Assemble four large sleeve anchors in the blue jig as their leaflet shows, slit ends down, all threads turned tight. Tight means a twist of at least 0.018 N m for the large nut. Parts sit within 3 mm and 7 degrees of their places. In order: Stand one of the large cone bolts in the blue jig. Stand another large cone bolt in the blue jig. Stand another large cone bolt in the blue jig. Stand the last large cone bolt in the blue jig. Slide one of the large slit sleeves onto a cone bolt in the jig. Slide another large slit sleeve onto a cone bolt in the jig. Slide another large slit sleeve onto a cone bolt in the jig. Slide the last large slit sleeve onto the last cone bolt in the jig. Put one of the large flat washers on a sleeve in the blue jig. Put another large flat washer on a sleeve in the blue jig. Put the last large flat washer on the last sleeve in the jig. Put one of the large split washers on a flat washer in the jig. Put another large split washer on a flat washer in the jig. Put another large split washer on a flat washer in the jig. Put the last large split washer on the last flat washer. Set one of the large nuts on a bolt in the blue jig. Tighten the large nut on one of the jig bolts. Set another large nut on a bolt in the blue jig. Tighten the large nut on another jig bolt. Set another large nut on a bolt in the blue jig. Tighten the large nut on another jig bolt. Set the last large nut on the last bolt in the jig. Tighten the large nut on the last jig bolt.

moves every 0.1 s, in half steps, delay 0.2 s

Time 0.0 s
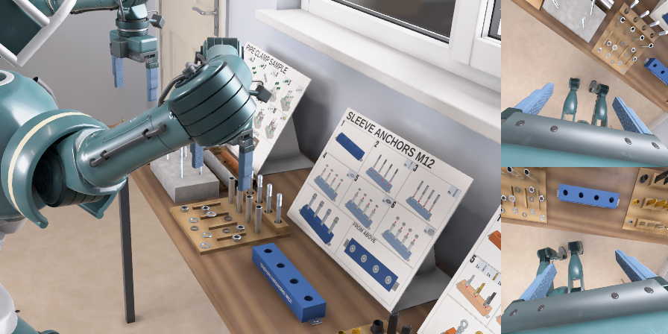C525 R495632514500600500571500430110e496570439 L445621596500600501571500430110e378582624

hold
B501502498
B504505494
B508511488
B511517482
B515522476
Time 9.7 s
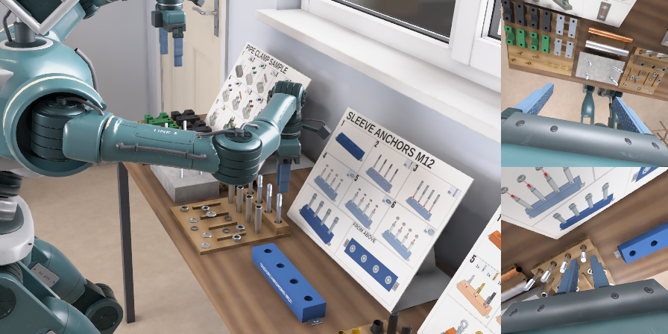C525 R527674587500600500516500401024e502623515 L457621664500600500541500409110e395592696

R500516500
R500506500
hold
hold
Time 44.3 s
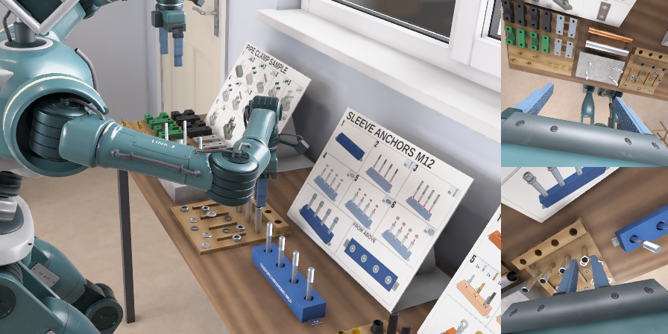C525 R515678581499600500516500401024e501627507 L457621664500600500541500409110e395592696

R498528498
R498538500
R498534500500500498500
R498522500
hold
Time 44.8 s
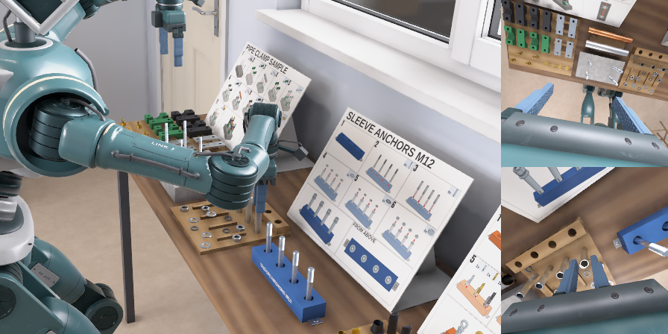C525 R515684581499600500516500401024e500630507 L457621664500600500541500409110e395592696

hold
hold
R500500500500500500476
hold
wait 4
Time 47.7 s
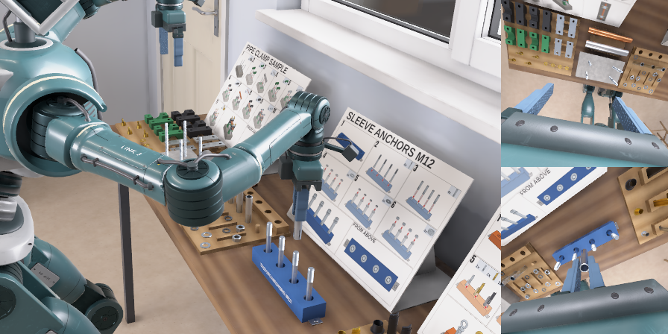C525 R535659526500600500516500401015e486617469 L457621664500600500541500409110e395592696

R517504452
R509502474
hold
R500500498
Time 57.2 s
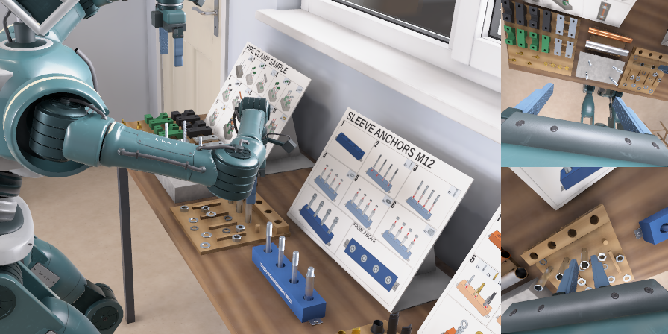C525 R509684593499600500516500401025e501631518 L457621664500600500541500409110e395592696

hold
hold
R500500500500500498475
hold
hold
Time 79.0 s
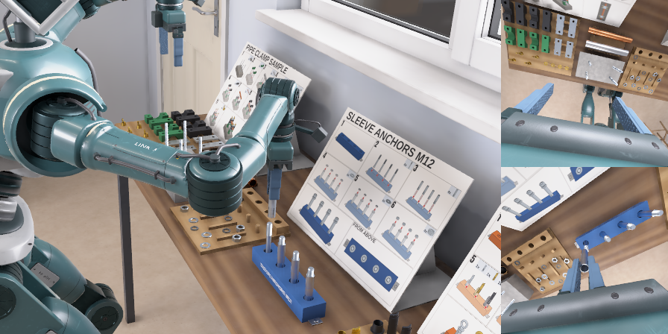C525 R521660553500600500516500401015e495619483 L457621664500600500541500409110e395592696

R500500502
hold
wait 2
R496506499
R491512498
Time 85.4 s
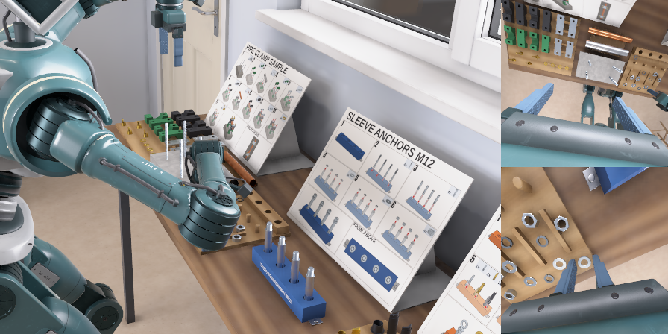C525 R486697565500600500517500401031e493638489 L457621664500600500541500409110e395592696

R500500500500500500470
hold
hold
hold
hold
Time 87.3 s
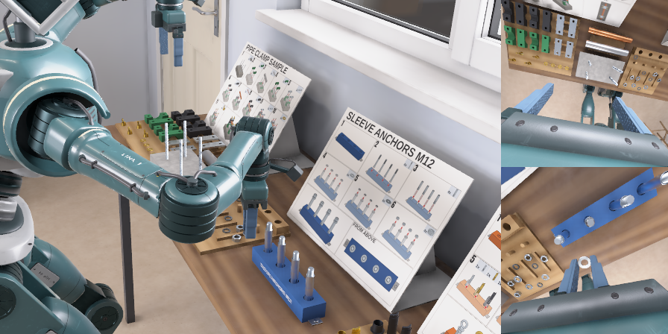C525 R514674539500600500516500401022e484622468 L457621664500600500541500409110e395592696

R581480422
R577488425
R572498428
R558510442
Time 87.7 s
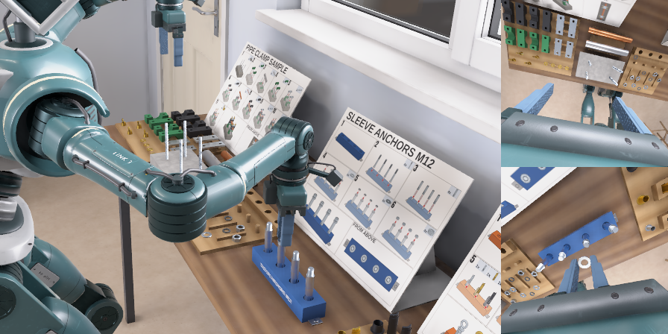C525 R531669523499600500516500401022e482620465 L457621664500600500541500409110e395592696

R538520464
R516520487
R506510497
hold
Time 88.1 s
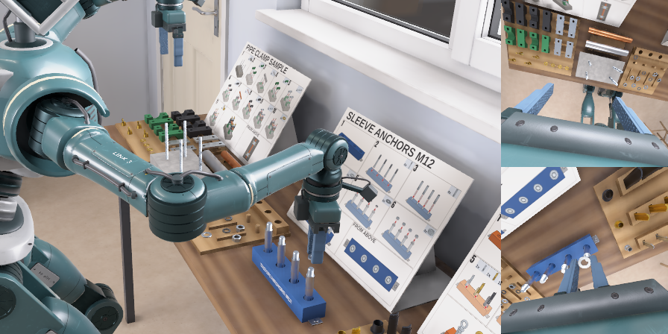C525 R542671513500600500516500401022e483621466 L457621664500600500541500409110e395592696

hold
hold
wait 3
R489506498
R481510495
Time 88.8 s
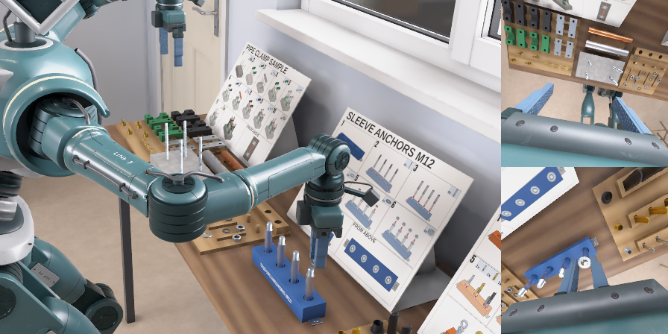C525 R542672513500600500516500401022e483621466 L457621664500600500541500409110e395592696

R485512495
R494510499
R500510500
R500510500
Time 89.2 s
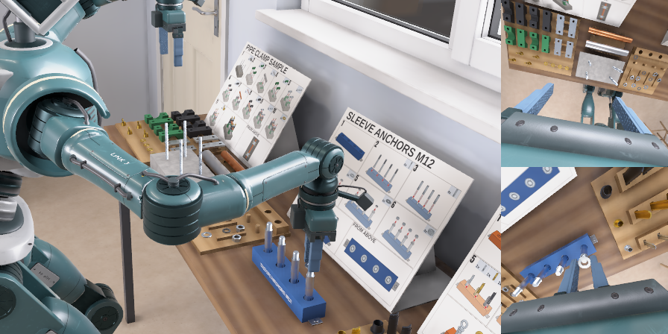C525 R539674512500600500516500401022e481621464 L457621664500600500541500409110e395592696

R500508500
hold
hold
hold
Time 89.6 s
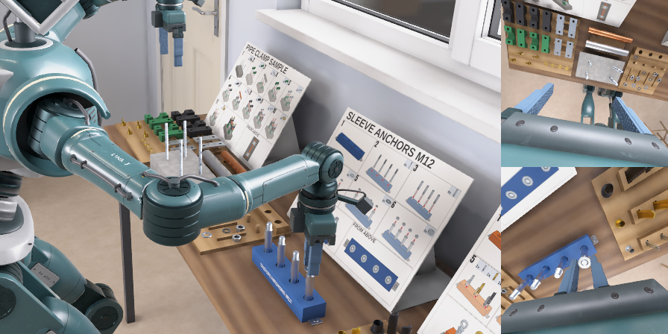C525 R539676512500600500516500401022e481621464 L457621664500600500541500409110e395592696

R500506500
R500512500
R500516500
R500514500
hold
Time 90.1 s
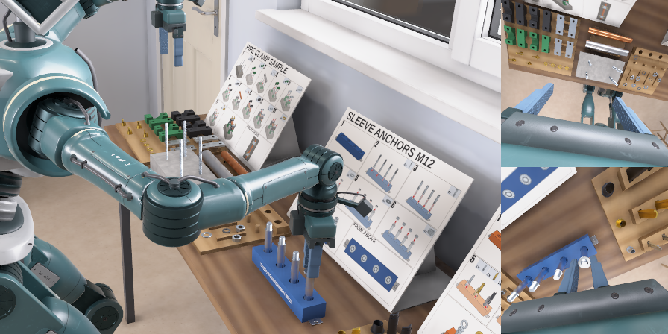C525 R539678512500600500516500401022e481622464 L457621664500600500541500409110e395592696

hold
hold
R500500500500500500510
R500500500500500500508
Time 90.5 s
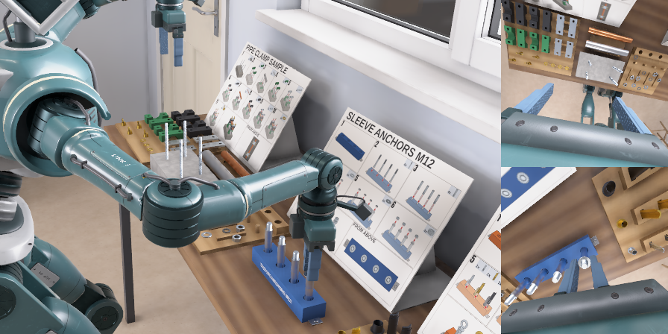C525 R539678512500600500516500401022e481622464 L457621664500600500541500409110e395592696

hold
hold
R500492500
R500478500
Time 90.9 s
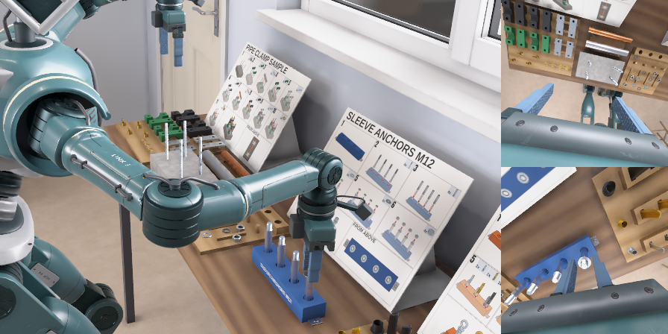C525 R539679512500600500516500401030e481622464 L457621664500600500541500409110e395592696

R500458502502498500500
R497442507e504480501
R482448524500494500500
R459472552500486500500
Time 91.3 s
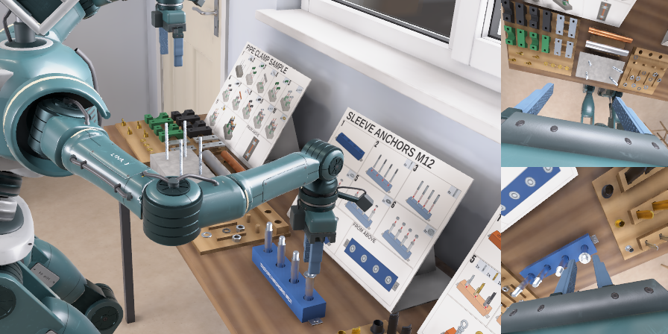C525 R539671512500600500517500401030e481620464 L457621664500600500541500409110e395591696

R441496574500482500500
R431512586500480500500
R429520589498478502500
R429526590498478502500
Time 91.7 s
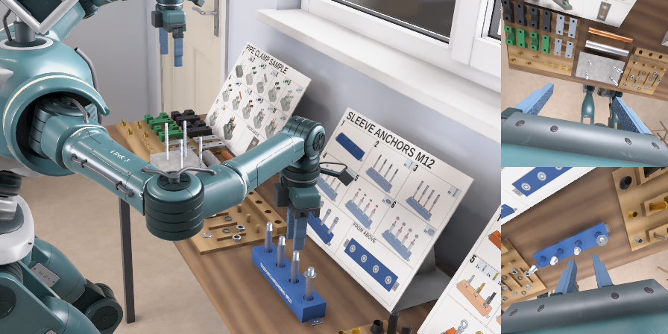C525 R528668526501600500528500404030e482620465 L457621664500600500541500409110e394591696

R431528588500478502500
R429530589502478500500e530514541
R429532589500478500500e534516549
R431534588500478500500e533528559
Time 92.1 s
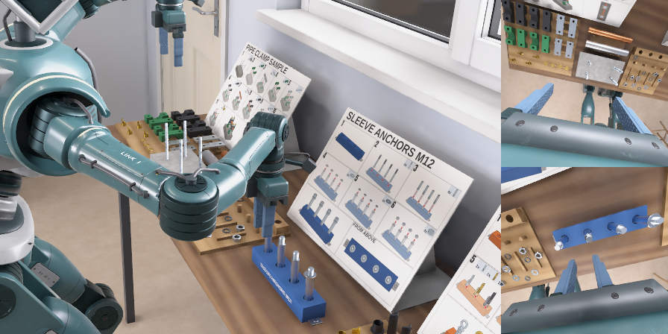C525 R512674544500600500543500410030e488623473 L457621664500600500541500409110e395592696

R431536588500478502500e533532565
R431538586500478502500
R432540584500478500500
R435542579500480500500
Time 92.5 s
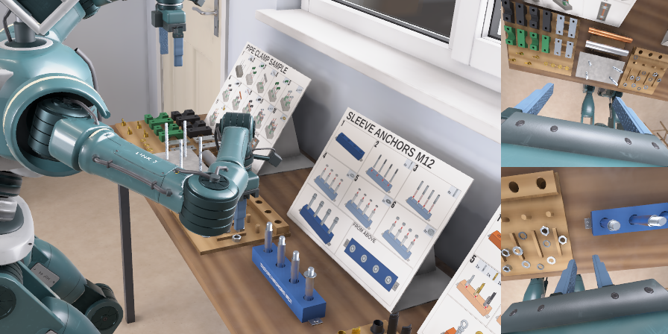C525 R498681562500600500557500418030e495629487 L457621664500600500541500409110e395592696

R447538565502484500500
R465530543502488500500
R482520522
R495508507500498500500
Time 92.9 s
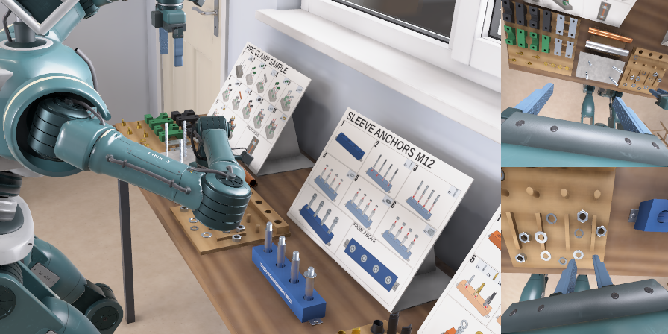C525 R486689575500600500567500425030e498636500 L457621664500600500541500409110e395592696

hold
R500500500
hold
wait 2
R500506500
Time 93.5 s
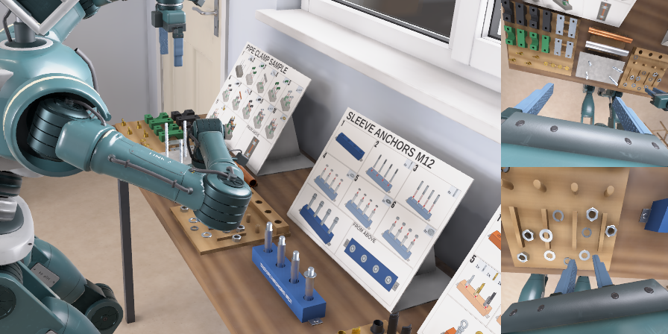C525 R485690576500600500567500426030e498636501 L457621664500600500541500409110e395592696

R500516500
R500528500
R500534500500498500500
R498528498
R500518500
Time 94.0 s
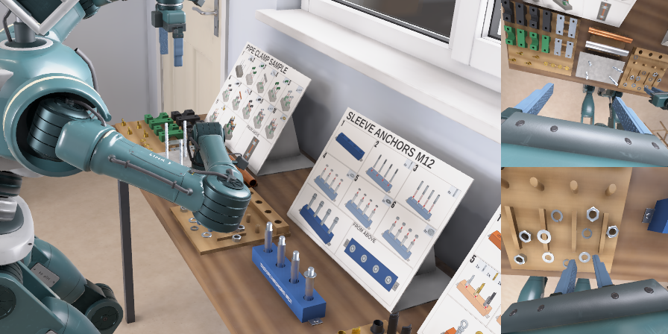C525 R485694576500600500567500426030e497638501 L457621664500600500541500409110e395592696

R500510500
hold
hold
R500500500500500500470
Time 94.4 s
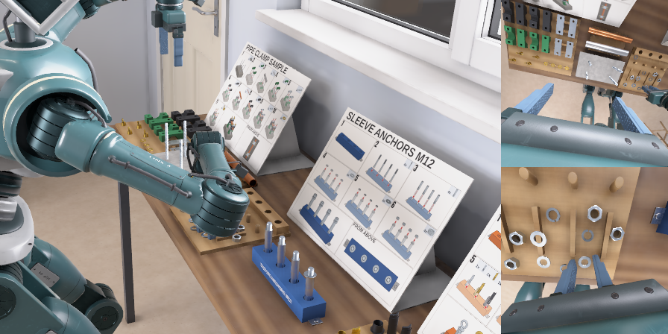C525 R485697576500600500568500427030e497639501 L457621664500600500541500409110e395592696

hold
hold
hold
R500498500
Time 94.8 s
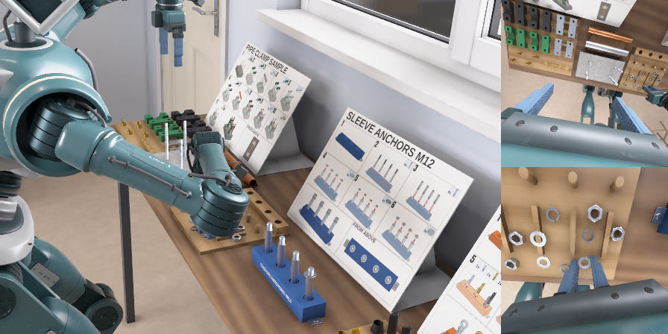C525 R485697576500600500568500427023e497639501 L457621664500600500541500409110e395592696

R500488500
R502470498500502500500
R510446490500508500500
R521428480500516500500
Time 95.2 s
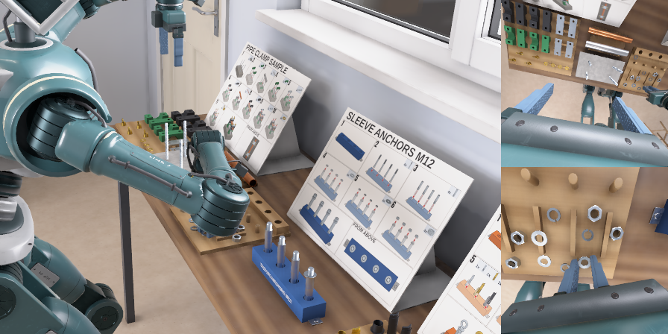C525 R485694576500600500567500426022e497638501 L457621664500600500541500409110e395592696

R539424460500520502500
R554432443500522502500
R564444431500524500500
R570456426500524500500
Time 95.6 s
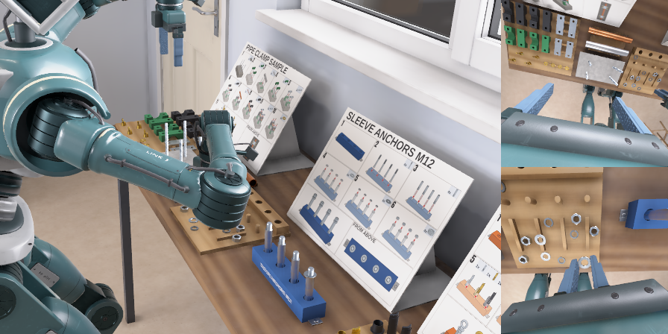C525 R493680568500600500557500418022e497630493 L457621664500600500541500409110e395592696

R573466423500522500500
R575474423500522500500
R575480423500522500500
R577484421500524500500
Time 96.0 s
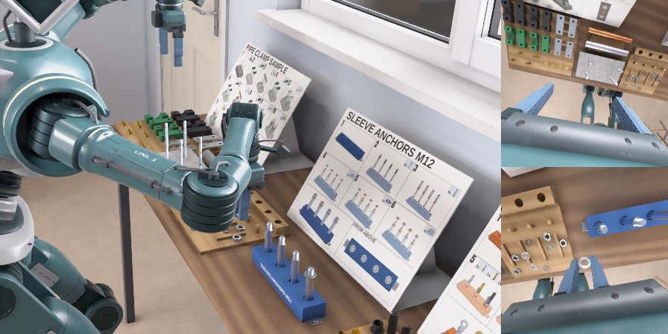C525 R508672553500600500543501410022e492625479 L457621664500600500541500409110e395592696

R576488419500524498500
R574494419498522498500
R570500426498520498500
R565504433500520500500
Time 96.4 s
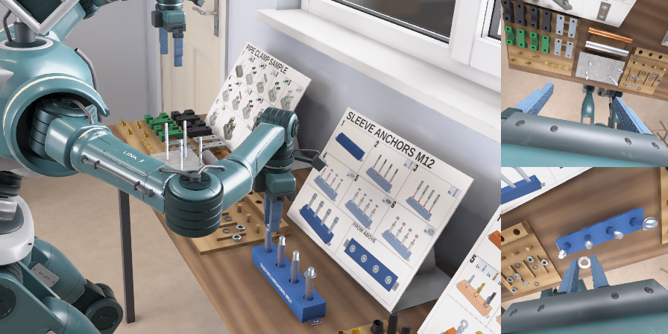C525 R524670537500600500527500404022e487622471 L457621664500600500541500409110e395592696

R546510451500516500500
R527512471500510498500
R512508488
hold
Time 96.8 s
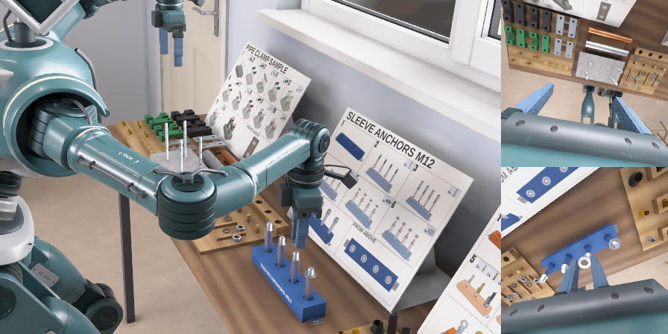C525 R535671526500600500516500401022e485622469 L457621664500600500541500409110e395592696

R500502500
hold
hold
hold
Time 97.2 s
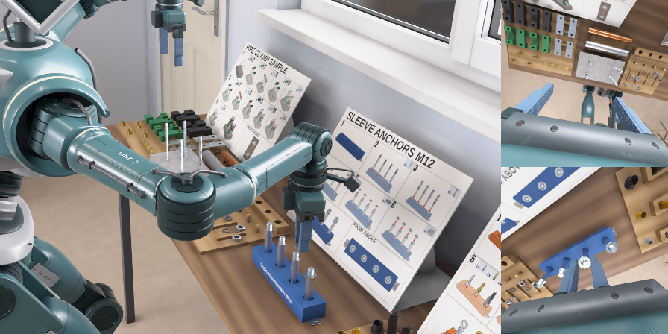C525 R535672526500600500516500401022e485622469 L457621664500600500541500409110e395592696

hold
R489504498
R483510497
R485512497
R494510499
R500510500
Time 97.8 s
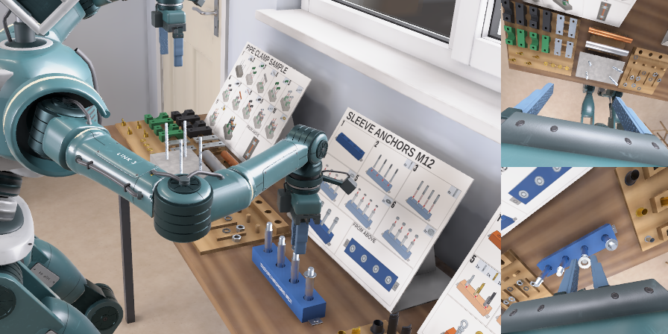C525 R533673525500600500516500401022e484622468 L457621664500600500541500409110e395592696

R500510500
R500506500
hold
hold
